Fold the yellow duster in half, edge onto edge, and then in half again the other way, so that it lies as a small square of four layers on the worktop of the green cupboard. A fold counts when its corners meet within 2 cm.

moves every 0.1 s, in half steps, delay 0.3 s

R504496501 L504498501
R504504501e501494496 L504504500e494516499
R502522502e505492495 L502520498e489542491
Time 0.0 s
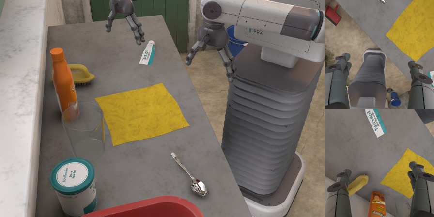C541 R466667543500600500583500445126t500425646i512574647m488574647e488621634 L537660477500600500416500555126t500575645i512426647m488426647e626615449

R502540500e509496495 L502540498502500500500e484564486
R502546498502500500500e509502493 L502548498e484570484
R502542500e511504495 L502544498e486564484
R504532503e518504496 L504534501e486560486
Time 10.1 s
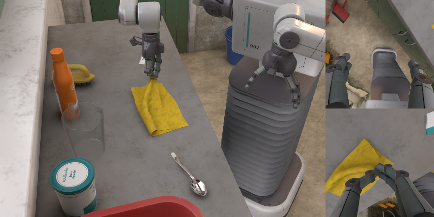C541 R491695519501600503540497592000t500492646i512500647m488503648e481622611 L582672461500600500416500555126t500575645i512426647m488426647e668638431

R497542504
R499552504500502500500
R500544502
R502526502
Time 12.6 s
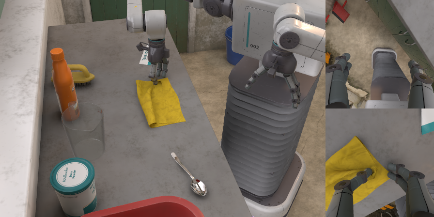C541 R497708533502600502540498592034t500474646i512525647m488525647e481647625 L582672461500600500416500555126t500575645i512426647m488426647e668638431

hold
hold
R502484504
R502470504
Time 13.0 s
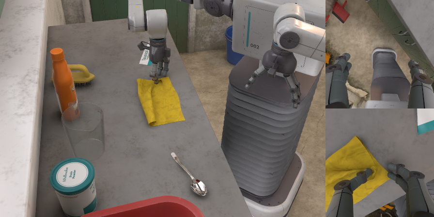C541 R497708534501600502540497592034t500474646i512525647m488525647e481648625 L582672461500600500416500555126t500575645i512426647m488426647e668638431

R502462504
R502464504
R502478502
R502490502
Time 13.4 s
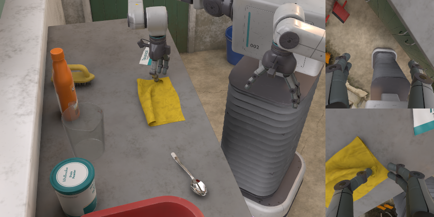C541 R497703534501600502540497592034t500474646i512525647m488525647e481648625 L582672461500600500416500555126t500575645i512426647m488426647e668638431

hold
hold
R502494498504506500500t500497500i500503500m500503500
R501490492508512497500t500492500i500508500m500508500
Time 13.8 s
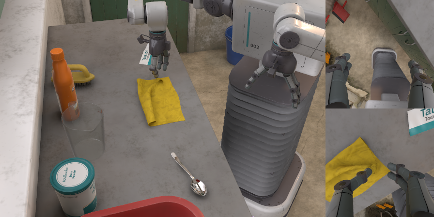C541 R497701534502600502540497592034t500474646i512525647m488525647e481647625 L582672461500600500416500555126t500575645i512426647m488426647e668638431

R500490484508518497500t500487500i500513500m500513500
R500496480506520497500
R498502482505518495500
R498508484505514495500
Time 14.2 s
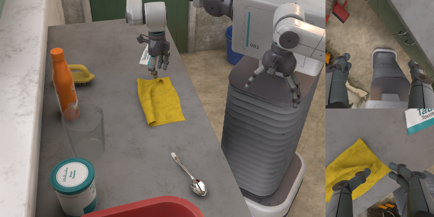C541 R497700532503600507547493588048t500467646i512532647m488532647e481635621 L582672461500600500416500555126t500575645i512426647m488426647e668638431

R501516492504508498500m500501500
R504520500
R507520507
R507518509
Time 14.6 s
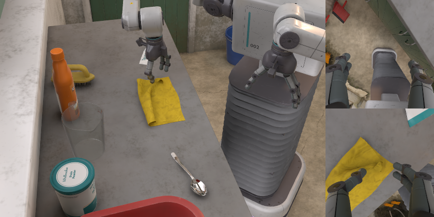C541 R496702529507599510556488582060t500461646i512538647m488538647e481627615 L582672461500600500416500555126t500575645i512426647m488426647e668638431

R507510509
R507504509
R509500511
R512498515
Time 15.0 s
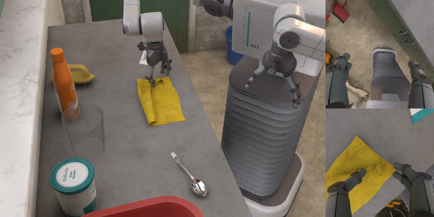C541 R497706530507599510556488582061t500461646i512538647m488538647e480629615 L582672461500600500416500555126t500575645i512426647m488426647e668638431

R514494516
R516488518
R517486520
R517488522
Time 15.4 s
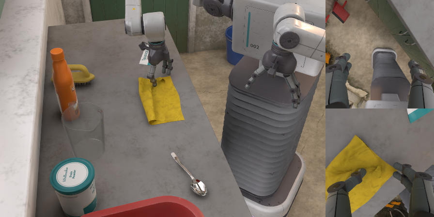C541 R499707532507599510556488582061t500460646i512538647m488538647e480632618 L582672461500600500416500555126t500575645i512426647m488426647e668638431

R512492515
hold
hold
R502496502
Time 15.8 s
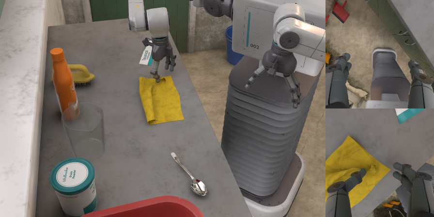C541 R502705536507599510556488582061t500460646i512538647m488538647e481637622 L582672461500600500416500555126t500575645i512426647m488426647e668638431

hold
R509492505
R513490508
R516492512
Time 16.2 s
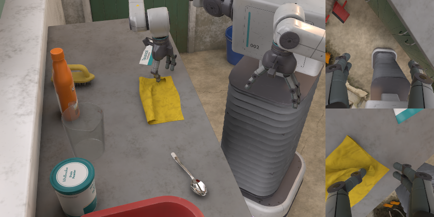C541 R502705536507599510556488582061t500460646i512538647m488538647e481637622 L582672461500600500416500555126t500575645i512426647m488426647e668638431

R518494518
R519496522
R519500524
R521504524
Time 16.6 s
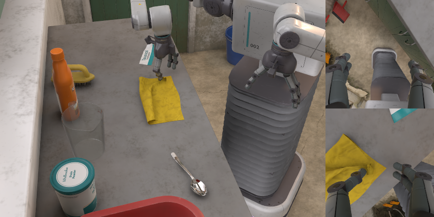C541 R504704538507599510556488582061t500460646i512538647m488538647e481642624 L582672461500600500416500555126t500575645i512426647m488426647e668638431

R521504524e503588510
R519504524e509572505 Le498496500
R519504522
R516498518
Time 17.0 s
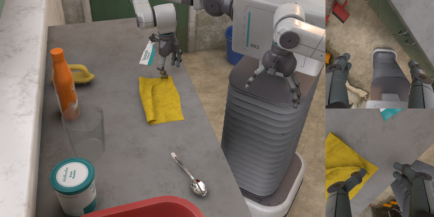C541 R508704542507599509556488582061t500460646i512538647m488538647e481660627 L582672461500600500416500555126t500575645i512426647m488426647e668638431

R514500516e507518505
R507498509e502502502
Re498492502
R502498502
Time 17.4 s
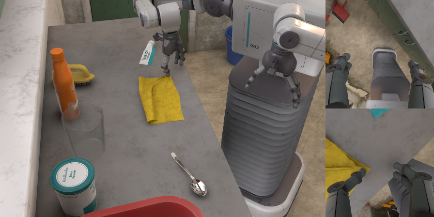C541 R511705546507599510556488582061t500460646i512538647m488538647e484671628 L582672461500600500416500555126t500575645i512426647m488426647e668637431

hold
hold
R502504502e498490502
R502508502e499490504
R502506502e498490502
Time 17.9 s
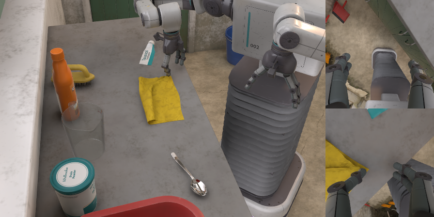C541 R511705546507599510556488582061t500460646i512538647m488538647e484670628 L582672461500600500416500555126t500575645i512426647m488426647e668637431

hold
hold
hold
R501476496500496500500t500503500i500497500m500497500
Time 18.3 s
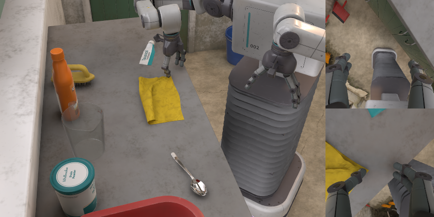C541 R511707546507599510556488582061t500461646i512538647m488538647e484670629 L582672461500600500416500555126t500575645i512426647m488426647e668638431

R500454484500492500500t500505500i500495500m500495500
R496452468498484502500t500505500i500495500m500495500
R495460456498478502500t500505500i500495500m500495500e486342466
R494464448498476500500t500505500i500495500m500495500
R492468435496468500500t500504499i500497499m500497499
